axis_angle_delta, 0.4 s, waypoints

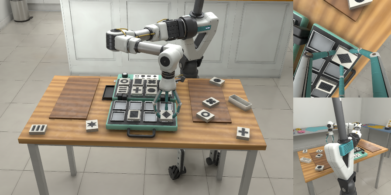R 557 -442 61, 2 -1 -100, 91 -42 2, 56, tips 0 -31 198, 32 17 199, -33 17 199. Base. Camera 1730 -1031 976, -78 32 -53, 38 92 0

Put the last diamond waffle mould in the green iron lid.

position: 0.0 0.0 0.0; gripper: 6.3; thumb: 0.0 -0.5 0.0; index: 0.4 0.2 0.0; middle: -0.3 0.2 0.0
base: 0.0 0.0 0.0
